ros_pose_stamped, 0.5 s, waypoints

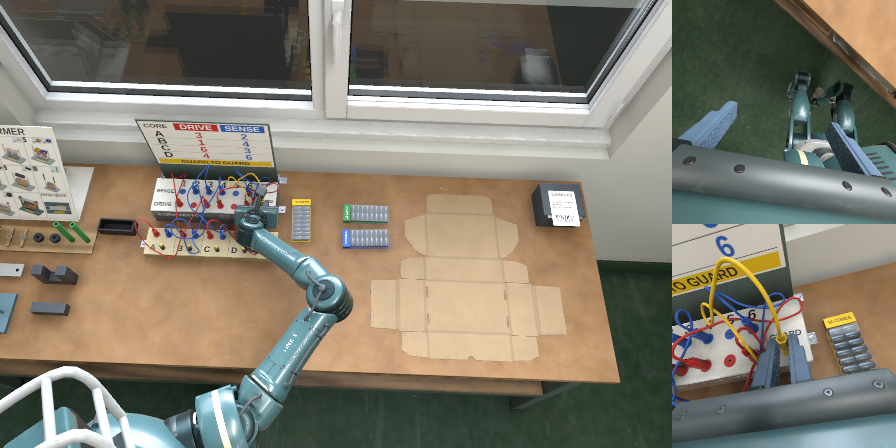R 626 -428 868, 69 -28 -67, -38 -93 0, 13. L 226 271 1116, 0 0 -100, 0 -100 0, 110. Base. Camera -121 -360 2196, 42 -16 -89, -34 -94 1
right_pose: {position: {x: 0.6255, y: -0.4281, z: 0.8679}, orientation: {x: 0.896, y: -0.176, z: 0.399, w: 0.080}}
right_gripper: {position: 0.0126}
left_pose: {position: {x: 0.2256, y: 0.2708, z: 1.1162}, orientation: {x: 1.000, y: 0.000, z: 0.000, w: 0.000}}
left_gripper: {position: 0.1100}
base: {forward: 0.0000, left: 0.0000, turn_left: 0.000}

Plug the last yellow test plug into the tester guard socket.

right_pose: {position: {x: 0.6233, y: -0.4303, z: 0.8323}, orientation: {x: 0.904, y: -0.177, z: 0.382, w: 0.079}}
right_gripper: {position: 0.0002}
base: {forward: 0.0000, left: -0.0001, turn_left: 0.000}
